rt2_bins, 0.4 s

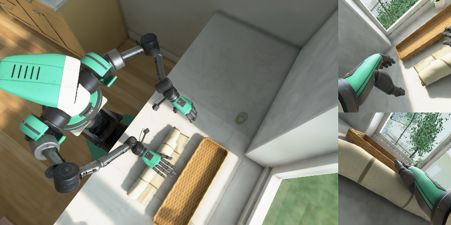R 585 2 919, 48 0 -87, 87 -1 48, 30, tips 56 102 76, 27 143 98, 4 153 101, -18 145 98, -40 123 85. L 556 252 1067, 11 -1 -99, -99 -1 -11, 87, tips 15 4 124, 21 -98 126, 4 -98 125, -12 -97 121, -27 -95 107. Base. Camera 715 -87 2082, -21 29 -93, 83 55 -2

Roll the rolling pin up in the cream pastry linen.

0 90 128 145 128 128 128 178 128 129 127 128 128 128 128 128 128 128 128 128 128 128 128 128 128 128 128 128 128 23 128 128 128 128 128 128 128 128 128 128 128 128 128 128 128 128 128 128
